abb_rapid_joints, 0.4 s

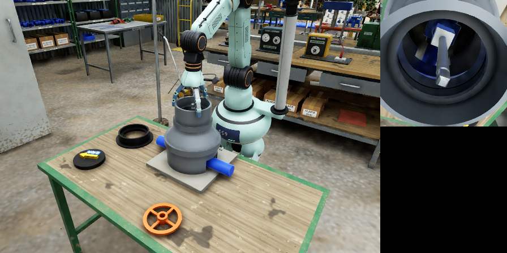R joints 0 -7 115 0 59 7, 354 1 287, 1 0 -100, 99 -12 1, 142, tips 0 -82 145, 70 38 146, -67 37 147. Torso joints 143. Base. Camera 1130 576 732, -70 -52 -49, -61 80 1
MoveAbsJ [-0.3,-6.6,115.2,-0.1,59.3,7.3], vmax, fine, tool0;
g_MoveTo 142.1;
Set_thumb [0.0,-82.5,145.0];
Set_index [70.1,37.7,146.0];
Set_middle [-67.4,36.7,146.8];
Set_torso [143.0];
Set_base [0.0,0.0,0.0];

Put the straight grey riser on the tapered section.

MoveAbsJ [-0.2,-6.1,115.6,0.0,58.4,7.2], vmax, fine, tool0;
g_MoveTo 135.8;
Set_thumb [0.0,-83.7,145.0];
Set_index [71.1,37.9,146.0];
Set_middle [-68.5,36.9,146.8];
Set_base [0.0,0.2,0.0];
